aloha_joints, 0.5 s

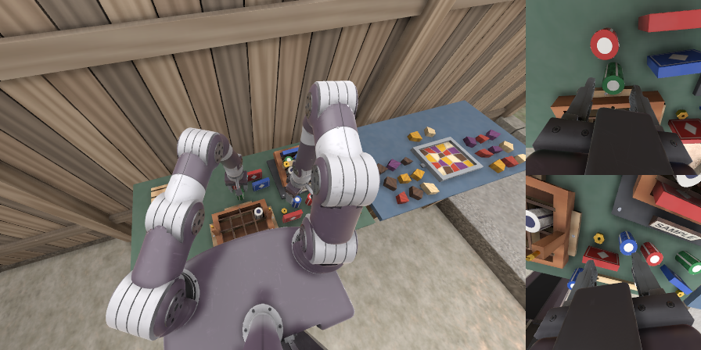R joints 17 25 42 114 -25 -2 -21, 309 -262 150, 1 1 -100, 48 -88 -1, 57. L joints -31 74 -9 93 0 23 16, 444 -42 91, -1 1 -100, -26 -97 0, 57. Torso joints 887. Base. Camera 9 -23 908, 50 -16 -85, -31 -95 0
[-0.541, 1.283, -0.153, 1.615, -0.003, 0.403, 0.282, 0.61, 0.293, 0.437, 0.725, 1.998, -0.432, -0.027, -0.364, 0.61, 0.887, 0.000, 0.000, 0.000]

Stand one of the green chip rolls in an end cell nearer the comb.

[-0.538, 1.285, -0.152, 1.611, 0.000, 0.404, 0.276, 0.61, 0.602, 0.673, 0.679, 1.782, -0.654, -0.001, -0.599, 0.61, 0.887, 0.000, 0.000, 0.000]
